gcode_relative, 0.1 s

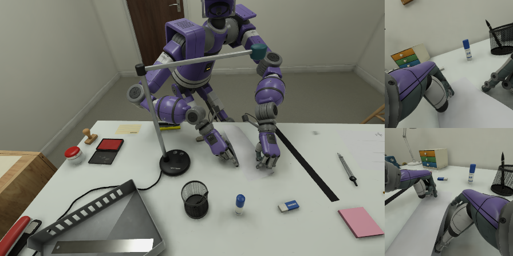R 500 -292 11, 28 50 -82, 87 -49 -1, 72, tips 15 -13 123, 15 106 124, 7 43 74, -10 40 66. L 621 -265 11, 9 -37 -92, -84 47 -27, 0, tips 21 -44 80, 19 -40 121, 6 -44 74, -10 -40 66. Camera 817 -687 602, -62 42 -66, 61 78 -8

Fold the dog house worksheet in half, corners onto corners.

T1 G91 G1 X0.0 Y0.0 Z0.0 A0.0 B0.0 C0.0 S71.3
